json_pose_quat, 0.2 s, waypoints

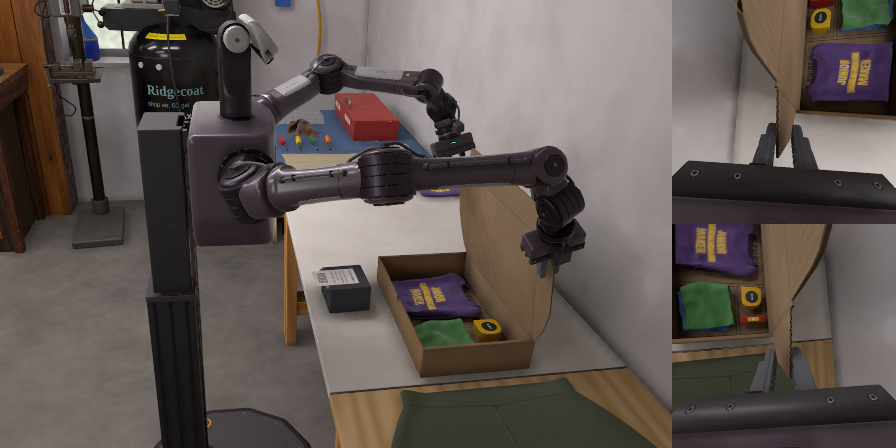R 680 -333 293, 27 38 -89, 96 1 29, 18. L 677 168 294, 28 -37 -89, -96 0 -30, 18. Base. Camera 47 -1327 902, 16 89 -43, 99 -16 4
{"right": {"position": [0.680, -0.333, 0.293], "rotation": [0.032, -0.663, -0.709, -0.236], "gripper": 0.018}, "left": {"position": [0.677, 0.168, 0.294], "rotation": [0.027, 0.668, -0.705, 0.235], "gripper": 0.018}, "base": [0.000, 0.000, 0.000]}

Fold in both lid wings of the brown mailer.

{"right": {"position": [0.668, -0.332, 0.290], "rotation": [0.033, -0.663, -0.710, -0.236], "gripper": 0.015}, "left": {"position": [0.665, 0.168, 0.292], "rotation": [0.028, 0.668, -0.705, 0.236], "gripper": 0.014}}
